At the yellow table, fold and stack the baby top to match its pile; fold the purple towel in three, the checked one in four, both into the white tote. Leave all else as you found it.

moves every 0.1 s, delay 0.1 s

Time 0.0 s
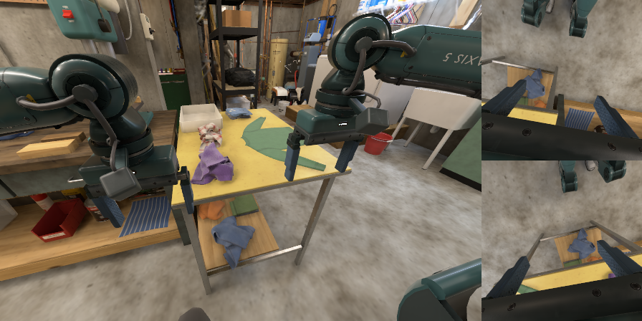C533 R538553318500600500403500475110e608511292 L461562299499600500403499476110e392519272 E486533

hold
E490502
E465506
E431512
E400517
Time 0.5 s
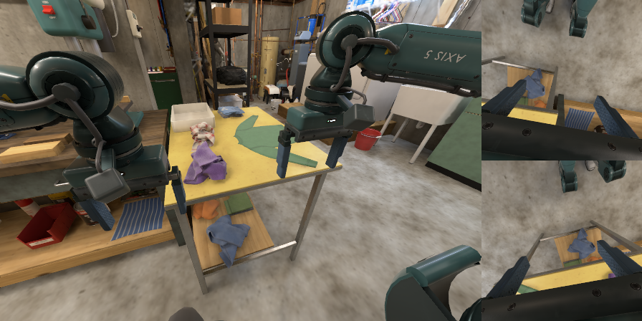C534 R531553321500600500405500467110e602510301 L456562296499600500405499468110e388519263 E482534

E384519
E386519
E406516
E439510
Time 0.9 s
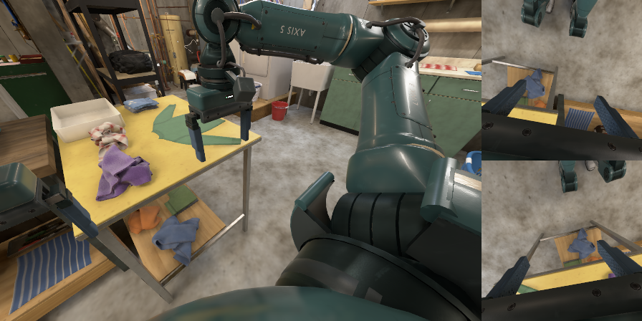C538 R485551325500600500431500428110e558509340 L430560269499600500430499428110e385517209 E455539

hold
hold
hold
hold
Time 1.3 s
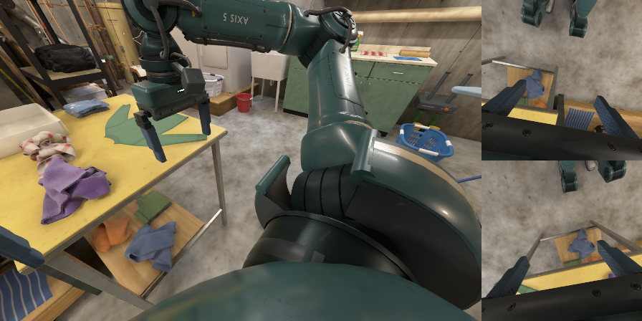C540 R470550322500600500443500418110e540508348 L424560258499600500442499418110e389516192 E446540

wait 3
B500499500
B500496500
B500492500
B500488500
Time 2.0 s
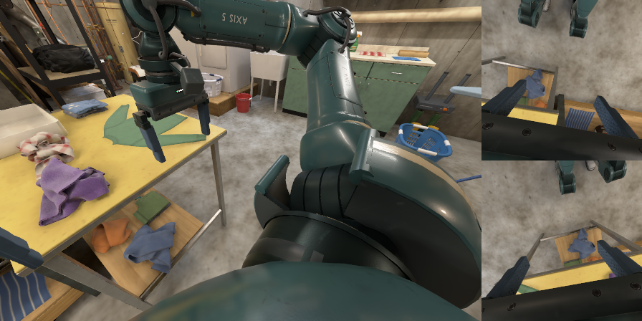C540 R470550322500600500443500418110e540508348 L424560257499600500442500418110e389516192 E446540

B500485500
B500483500
B500480499
B500477499
